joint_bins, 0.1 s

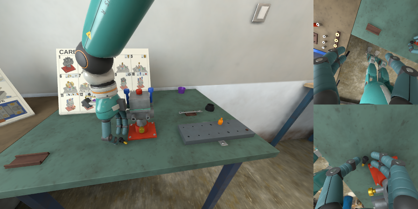R joints 114 3 -130 61 -43 50 -105, 468 73 27, 0 -4 -100, 96 -29 1, 24, tips 0 -21 146, 12 20 146, -12 20 146. L joints 79 94 -66 121 -79 84 -24, 372 340 220, 0 -1 -100, 35 -94 1, 95, tips 0 56 146, 12 -55 147, -12 -56 147. Torso joints 480. Base. Head -9 29. Camera 198 -14 282, 87 -13 -48, -15 -99 0

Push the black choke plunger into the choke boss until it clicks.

127 128 128 127 128 128 128 48 128 128 128 128 128 128 128 128 128 128 128 128 128 128 128 128 191 128 128 128 128 128 128 128 128 128 128 128 128 128 128 128
